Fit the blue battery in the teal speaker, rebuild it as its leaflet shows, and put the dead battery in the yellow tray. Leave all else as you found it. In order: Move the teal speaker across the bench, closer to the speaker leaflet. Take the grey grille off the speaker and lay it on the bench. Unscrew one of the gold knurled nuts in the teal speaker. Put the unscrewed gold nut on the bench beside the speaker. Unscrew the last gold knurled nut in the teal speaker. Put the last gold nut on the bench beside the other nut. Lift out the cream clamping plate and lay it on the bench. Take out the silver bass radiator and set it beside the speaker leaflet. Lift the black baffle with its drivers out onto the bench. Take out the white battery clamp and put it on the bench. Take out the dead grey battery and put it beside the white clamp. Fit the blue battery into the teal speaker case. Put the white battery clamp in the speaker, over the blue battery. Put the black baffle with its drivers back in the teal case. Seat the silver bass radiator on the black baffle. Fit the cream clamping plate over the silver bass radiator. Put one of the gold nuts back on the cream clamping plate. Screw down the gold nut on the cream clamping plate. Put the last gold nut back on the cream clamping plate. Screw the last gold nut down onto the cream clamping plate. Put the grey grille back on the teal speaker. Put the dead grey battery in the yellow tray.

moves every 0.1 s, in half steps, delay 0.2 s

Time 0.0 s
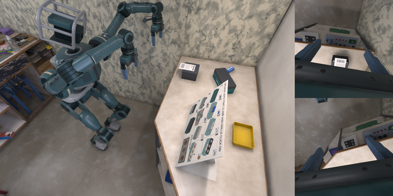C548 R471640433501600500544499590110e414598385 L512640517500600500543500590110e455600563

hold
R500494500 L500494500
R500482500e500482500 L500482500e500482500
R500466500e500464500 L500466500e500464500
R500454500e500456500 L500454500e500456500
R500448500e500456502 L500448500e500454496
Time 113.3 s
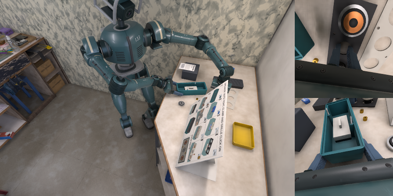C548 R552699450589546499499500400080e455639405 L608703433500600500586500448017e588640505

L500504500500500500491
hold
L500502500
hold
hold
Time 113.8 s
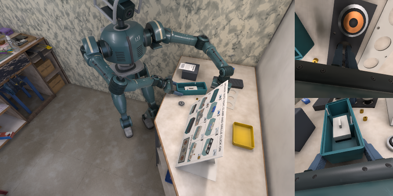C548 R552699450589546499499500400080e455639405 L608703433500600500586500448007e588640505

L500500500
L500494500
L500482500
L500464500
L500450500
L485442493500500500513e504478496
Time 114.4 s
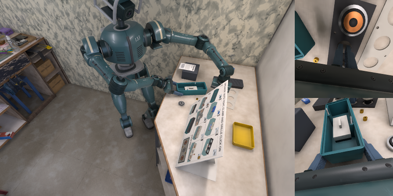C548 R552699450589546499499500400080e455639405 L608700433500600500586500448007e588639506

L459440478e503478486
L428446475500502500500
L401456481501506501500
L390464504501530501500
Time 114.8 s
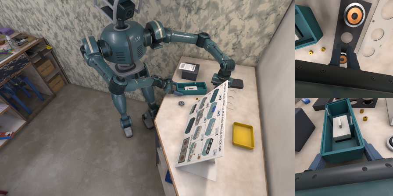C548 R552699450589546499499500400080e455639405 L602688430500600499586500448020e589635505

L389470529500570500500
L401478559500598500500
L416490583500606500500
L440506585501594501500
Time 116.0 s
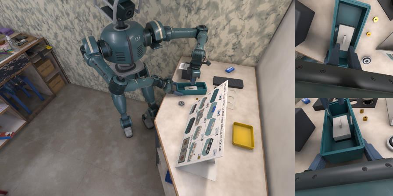C548 R552699450589546499499500400080e455639405 L567683450500600500498500400020e588631522

L500546500
L500540500
L501530499500500500493
L500518500
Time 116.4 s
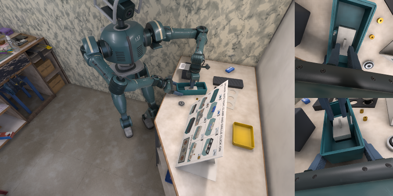C548 R552699450589546499499500400080e455639405 L567693450500600500498500400020e588633522

hold
L500500500
L500500500500500500487
hold
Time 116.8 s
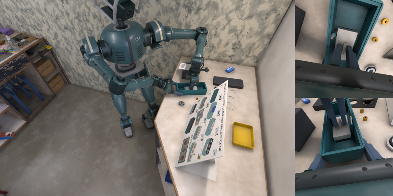C548 R552699450589546499499500400080e455639405 L567696450500600500498500400013e588634522

hold
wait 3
R500506497 L500498500
R500510497 L500494500
L500490500
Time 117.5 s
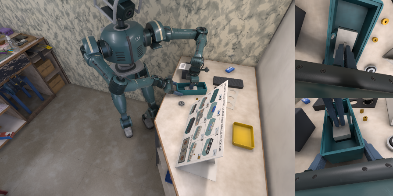C548 R552699450589546499499500400080e454639405 L567696450500600500498500400005e588634522

L501486499
R500512497 L501486499
R500510497 L501486499
R500506497 L500486500
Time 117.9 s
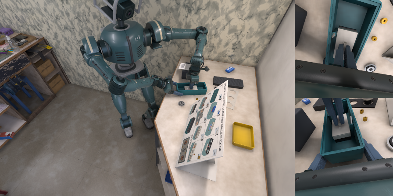C548 R552699450589545499499500400080e454639405 L567693450500600500498500400005e588633522

R500502497 L500488500
L501492499
hold
L500500500
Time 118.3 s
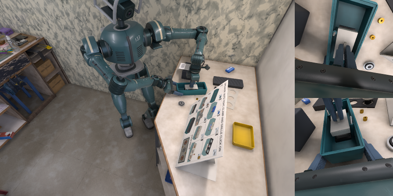C548 R552699450589546499499500400080e454639405 L567691450500600500498500400005e588633522

hold
L500498500
L500484500
L500468500
L500450500
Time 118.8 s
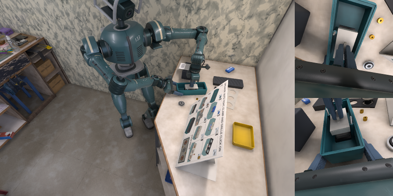C548 R552699450589545499499500400080e454639405 L567689450500600500498500400005e588632522

L499438496
L485446473e505494459
L468464444
L456488420
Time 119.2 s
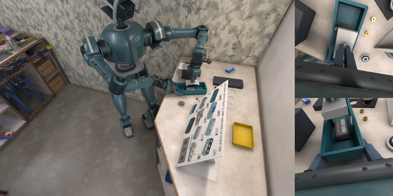C548 R552699450589545499499500400080e454639405 L566677447500600500499500400005e589630519

L449506407
L445516403
L444520401
L445522403
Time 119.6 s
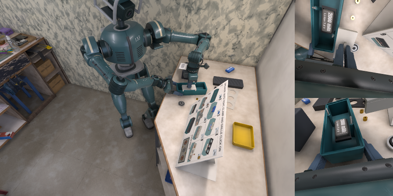C548 R552699450589545499499500400080e454639405 L554677426500600501498501400005e587636495

L447522401
L448524403
L447526404
L447528404
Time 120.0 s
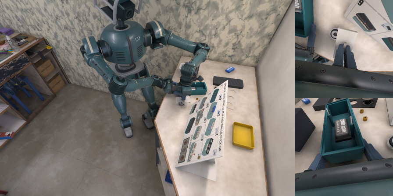C548 R552699450589545499499500400080e454639405 L543682407500600501498501400005e578640472

L448532403
L449536407e429500427
L452540413
L466542436
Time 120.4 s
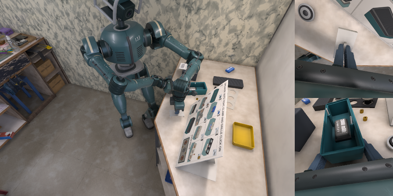C548 R552699450589545499499500400080e454639405 L531688386500600501498501400005e563641454

L481542460
L493534481
L500524494
L501516499
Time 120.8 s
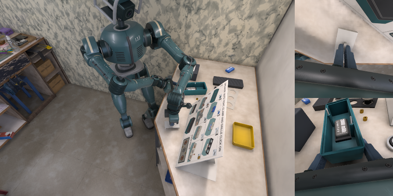C548 R552699450589545499499500400080e454639405 L526697377500600501498501400005e553643447

L501512499499500501500
L500506500
hold
hold
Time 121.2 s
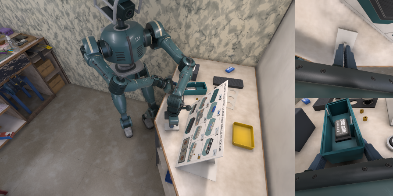C548 R552699450589545499499500400080e454639405 L526699376500600500498500400005e553644447

L501502501500500500512
L501500501
hold
L500494500
L500480500
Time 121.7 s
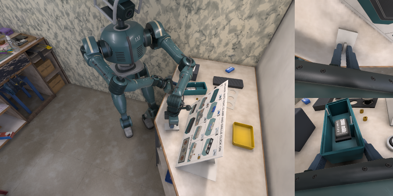C548 R552699450589546499499500400080e454639405 L526699377500600500498500400017e553644447

L501464504500496500540
L516452529500478500540
L536446560501456501540
L551456587501442501540
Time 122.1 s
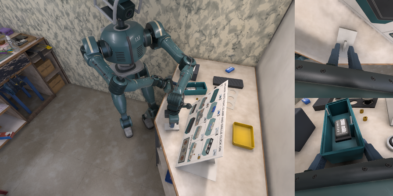C548 R552699450589545499499500400080e455639405 L526693378500600500502500400030e556642449

L558468603503436500540e582502585
L562476610503436500500e578496592
L563480611503434500500
L564484613503434500500
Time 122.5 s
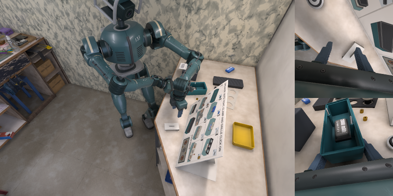C548 R552699450589546499499500400080e454639405 L539683400500600499549499413070e574641466

L564484613503434500500
L564486613503434500500
L563490614501434501500
L562494613501436501500
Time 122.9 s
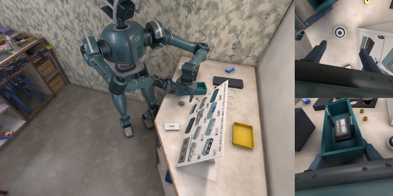C548 R552699450589546499499500400080e454639405 L551680421500600499581500442083e586640491

L559500607503438500500
L547516583503448500500
L532526556501462501500
L515520527501478501500
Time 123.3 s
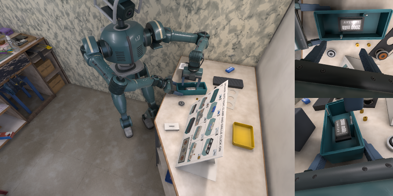C548 R552699450589546499499500400080e454639405 L564680445500600499599500485083e589634518

L506508509
hold
hold
L500518497
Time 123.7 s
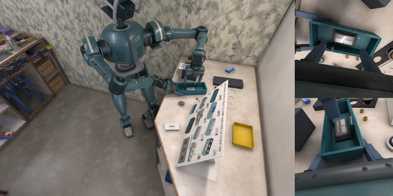C548 R552699450589546499499500400080e454639405 L567683450499600500600501499083e588632522

L500540497
L500556500
L500560500
L500552500
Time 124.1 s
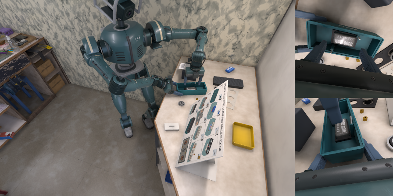C548 R552699450589546499499500400080e454639405 L567689450499600500600501498083e588634522

L501538499499500499493
L501522499
hold
hold
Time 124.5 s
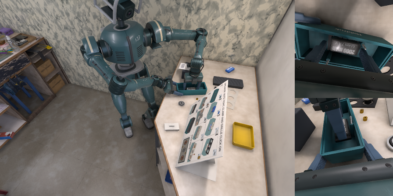C548 R552699450589546499499500400080e454639405 L568699450500600500600500498078e588636522

L500500500500500500488
hold
hold
hold
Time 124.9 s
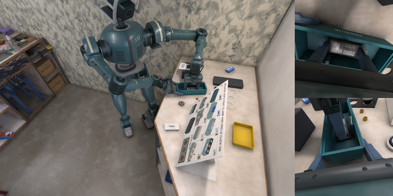C548 R552699450589546499499500400080e454639405 L568699450500600500600500498070e588636522

L500502500500500500494
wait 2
L500486500
L500470500
L500450500
L500436500
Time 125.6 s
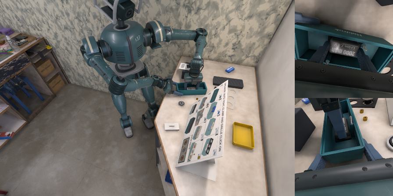C548 R552699450589545499499500400080e454639405 L567695450500600500600500498069e588635522

L500428500
L501430496500506500500
L505446468500538500500e505498462
L504466435500574500500
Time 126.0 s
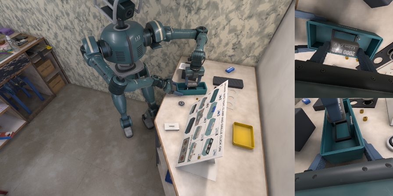C548 R552699450589545499499500400080e454639405 L568680449500600499600500493069e588633522

L496488412500594500500
L483506405500600500500
L472518405499602499500
L461524407499602499500
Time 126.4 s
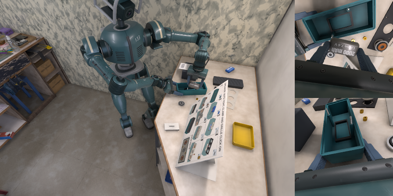C548 R552699450589545499499500400080e454639405 L566678430499600500571501430069e588637503

L449528413499602499500e475512410
L441530418497596500500
L431532425497566500500
L419536431497532500500
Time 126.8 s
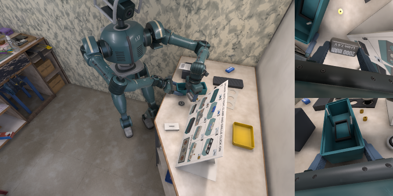C548 R552699450589545499499500400080e454639405 L556683413499600501513501401069e582641482

L408542442
L407546456
L430546473
L454542489500500500500
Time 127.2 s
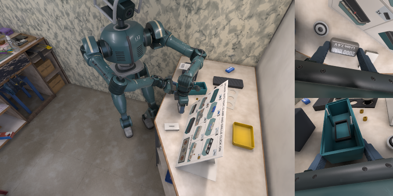C548 R552699450589545499499500400080e454639405 L537692400500600500498500400069e572646466

L477534497
L494522500
L499514501
L500510500
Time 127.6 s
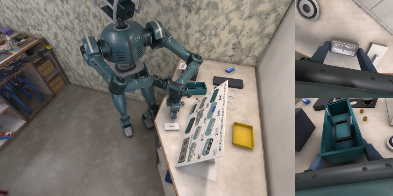C548 R552699450589545499499500400080e454639405 L530699399500600500498500400069e568650464

hold
hold
L501502499499500501511
L501500499
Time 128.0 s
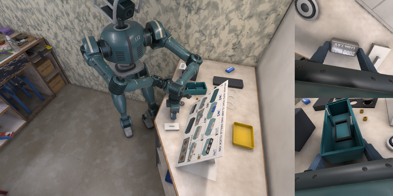C548 R552699450589545499499500400080e454639405 L530700399500600501498501400069e568650464

hold
L500494500
L500480500
L503464506500500500508
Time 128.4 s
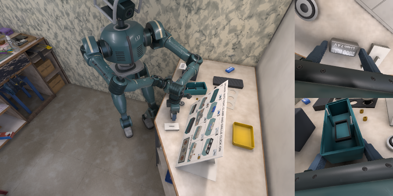C548 R552699450589545499499500400080e454639405 L530700399499600500498500400080e568650464

L519450529
L541444555
L562446573
L576452579e558468586
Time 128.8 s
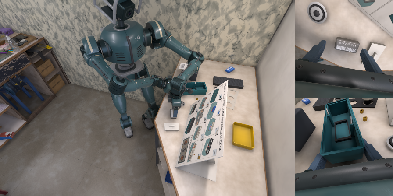C548 R552699450589545499499500400080e454639405 L535690405500600500498500400088e574646469

L586460581
L592466578
L596472574
L602478571
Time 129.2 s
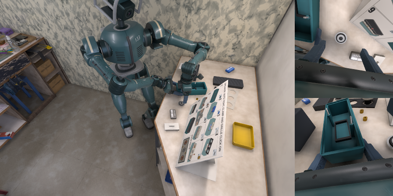C548 R552699450589545499499500400080e454639405 L553681422499600499498499400088e585640490

L603484567
L605490566
L608496563501498499500
L609498561501488499500
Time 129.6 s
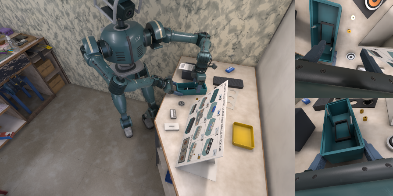C548 R552699450589545499499500400080e454639405 L576677437499600500498500400088e589634511

L608502560500458500500
L608508560500428500500
L609510561501414499500
L608514563501412499500
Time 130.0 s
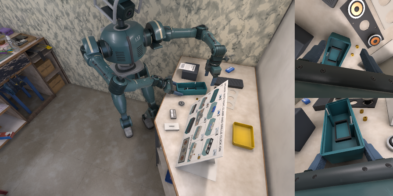C548 R552699450589545499499500400080e454639405 L600677451499600500528500404088e588629525

L605518566501412499500
L602520568501412499500
L598520573500412500500
L595524575500414500500
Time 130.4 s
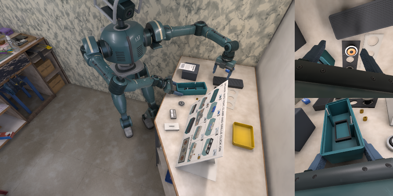C548 R552699450589545499499500400080e454639405 L626682468499600500587501450088e587627531

L592526581501414499500
L585528585501414499500
L578528589501414499500
L569530592501416499500
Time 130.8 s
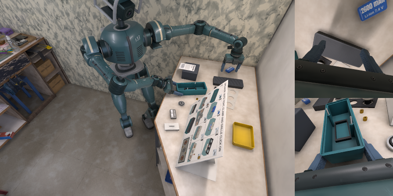C548 R552699450589545499499500400080e454639405 L645687486499600500599501514088e586627533

L551532576500430500500
L532530553500450500500
L515518527501474499500
L504506507501492499500
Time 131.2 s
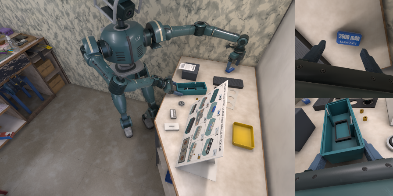C548 R552699450589545499499500400080e454639405 L654693500499600499583501555088e587629531

hold
hold
hold
L497516503500504500500
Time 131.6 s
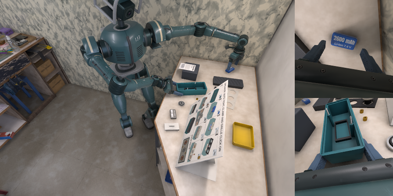C548 R552699450589545499499500400080e454639405 L655694501499600500581500559088e587629531

L494528506500508500500
L494532503
L497528500500502500489
L500518500
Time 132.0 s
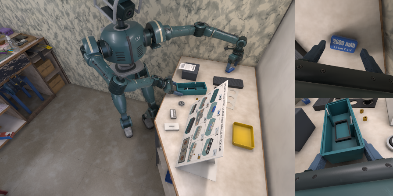C548 R552699450589545499499500400080e454639405 L654698502500600500583500556088e586629532

L500506500
hold
L500500500500500500483
hold
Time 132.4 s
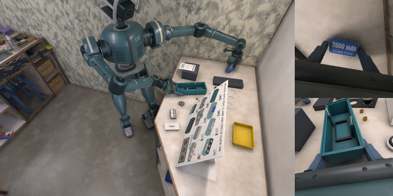C548 R552699450589545499499500400080e454639405 L654701502500600500583500555077e587630531

L500502500
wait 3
L500490500
L499478496500506500500
L489466469500536500500
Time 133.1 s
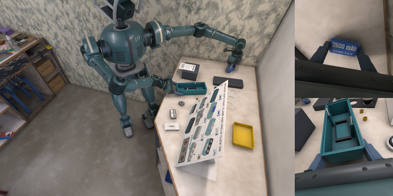C548 R552699450589545499499500400080e454639405 L654700502499600500583500555069e586630532

L477458439500572500500
L465460423500592500500
L456464417499598499500
L448466417499600499500
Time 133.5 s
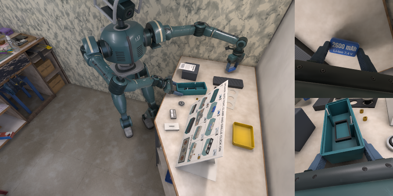C548 R552699450589545499499500400080e454639405 L650693493500600500598500522069e587628532

L441466421500600500500
L431470428500600500500
L425472436500600500500
L418474446499600501500
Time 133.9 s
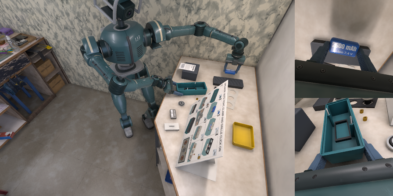C548 R552699450589545499499500400080e454639405 L636685474500600500580500440069e587628531

L412476452499600501500
L406480460500600500500
L403484466500600500500
L403488471501600501500
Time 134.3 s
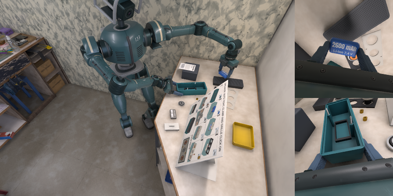C548 R552699450589545499499500400080e454639405 L620680464500600500525500403069e587627532

L401492476501600501500
L399496476500600503500
L399498476499600501500
L399502476499600501500e506510480
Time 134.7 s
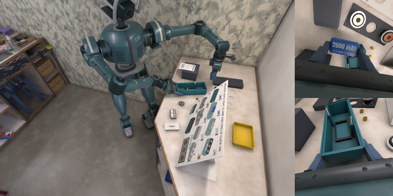C548 R552699450589545499499500400080e454639405 L598677457500600500451500413069e587627532

L401506476501598501500e508514468
L408514477501594501500
L421524479499584501500
L454536486499550501500
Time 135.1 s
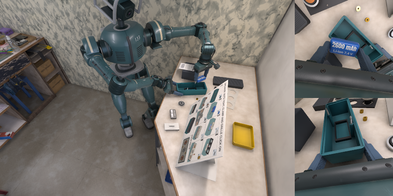C548 R552699450589545499499500400080e454639405 L573678451500600500402500479069e588631525

L485544495500516500500
L499538499
L500526500
L501514501
